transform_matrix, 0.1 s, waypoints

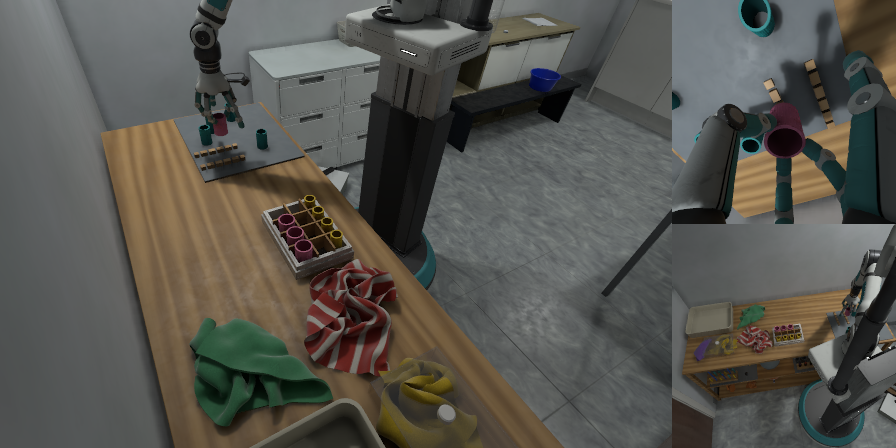R 492 -336 146, 0 0 -100, 100 -7 0, 37, tips 0 -26 146, 92 -29 144, 16 22 146, -15 21 146, -90 -29 145. Base. Camera 1054 738 769, -54 -50 -68, -71 70 5
matrix: 0.066 0.998 0.001 0.492 0.998 -0.066 -0.004 -0.336 -0.004 0.001 -1.000 0.146; gripper: 0.037; thumb: 0.000 -0.026 0.146; index: 0.092 -0.029 0.144; middle: 0.016 0.022 0.146; ring: -0.015 0.021 0.146; little: -0.090 -0.029 0.145
base: 0.000 0.000 0.000

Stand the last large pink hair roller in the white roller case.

matrix: 0.085 0.996 0.002 0.505 0.996 -0.085 0.000 -0.269 0.000 0.002 -1.000 0.145; gripper: 0.022; thumb: 0.000 -0.016 0.141; index: 0.089 -0.029 0.145; middle: 0.010 0.013 0.142; ring: -0.009 0.013 0.141
